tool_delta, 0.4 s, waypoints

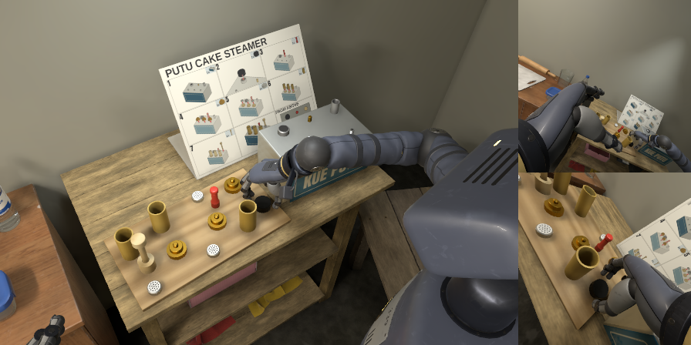R 22 818 637, 0 100 0, -91 0 41, 53, tips 15 12 124, 24 80 125, 6 81 125, -10 40 66, -22 39 60. L -160 459 147, 37 32 87, 89 16 -43, 96, tips 15 12 123, 21 -106 124, 4 -106 125, -13 -107 122, -28 -104 102. Camera 859, 1 75 66, 100 -2 0

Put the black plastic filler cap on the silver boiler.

R500500512500500500487t500507500i500492500m500492500r500500500l501500499 L500500500500500500500
